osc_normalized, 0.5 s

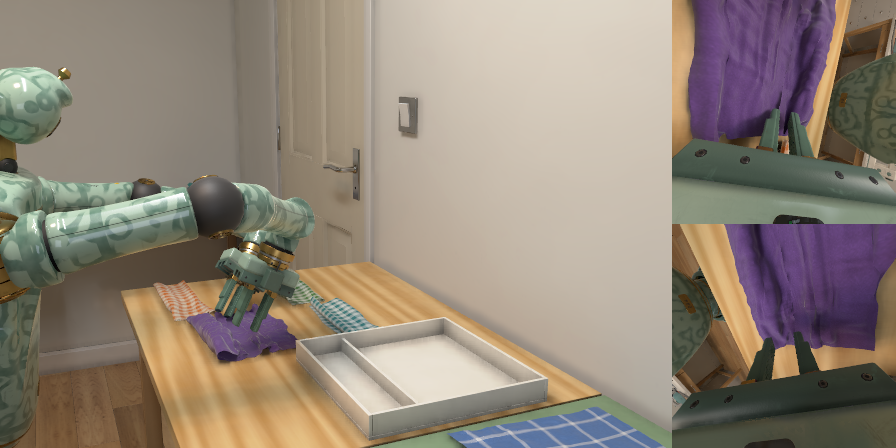R 534 -74 58, -44 0 -90, 90 0 -44, 28. L 539 109 26, -58 -44 -68, -76 0 65, 14. Base. Camera 189 -1307 521, 39 90 -21, 92 -40 -1

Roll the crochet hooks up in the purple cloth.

[-0.058, 0.050, 0.025, -0.002, -0.187, -0.003, 0.40, 0.010, 0.004, 0.008, -0.013, -0.004, 0.000, 0.75, 0.000, 0.000, 0.000]
